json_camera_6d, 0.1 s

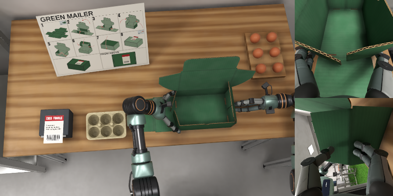R 365 30 1253, -98 11 16, 18 24 95, 48, tips 0 -33 145, 12 33 146, -12 32 146. L 127 57 1332, 75 12 65, 5 97 -24, 126, tips 0 86 139, 12 -84 140, -12 -81 143. Base. Camera 1322, 0 -29 -96
{"right": {"position": [0.365, 0.030, 1.253], "rotation": [-0.066, -0.966, 0.251, 0.180, 0.236, 0.955], "gripper": 0.048, "thumb": [0.000, -0.033, 0.145], "index": [0.012, 0.033, 0.146], "middle": [-0.012, 0.032, 0.146]}, "left": {"position": [0.127, 0.057, 1.332], "rotation": [0.655, -0.217, -0.724, 0.054, 0.969, -0.241], "gripper": 0.126, "thumb": [0.000, 0.086, 0.139], "index": [0.012, -0.084, 0.140], "middle": [-0.012, -0.081, 0.143]}, "base": [0.000, 0.000, 0.000]}

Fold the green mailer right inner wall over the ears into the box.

{"right": {"position": [0.360, 0.036, 1.258], "rotation": [-0.067, -0.979, 0.193, 0.315, 0.163, 0.935], "gripper": 0.061, "thumb": [0.000, -0.037, 0.145], "index": [0.012, 0.039, 0.147], "middle": [-0.012, 0.042, 0.147]}, "left": {"position": [0.128, 0.057, 1.334], "rotation": [0.655, -0.218, -0.723, 0.056, 0.969, -0.241], "gripper": 0.126, "thumb": [0.000, 0.074, 0.144], "index": [0.012, -0.073, 0.144], "middle": [-0.012, -0.072, 0.146]}, "base": [0.000, 0.000, 0.000]}
